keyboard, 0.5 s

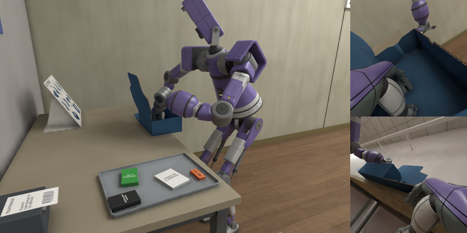R -138 492 1534, -28 46 -84, -14 -89 -43, 55, tips 15 12 124, 24 82 125, 6 82 125, -10 40 66. L -94 413 1193, 0 100 1, 46 1 -89, 29, tips 15 -27 123, 24 -71 125, 6 -71 125, -10 -41 62. Base. Camera 1230, 0 29 96, 100 1 0

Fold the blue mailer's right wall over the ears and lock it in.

R> a8 r66 i12 q10 l3 middle 1 0 0 L> z4 middle 0 -1 1 ring 0 1 2
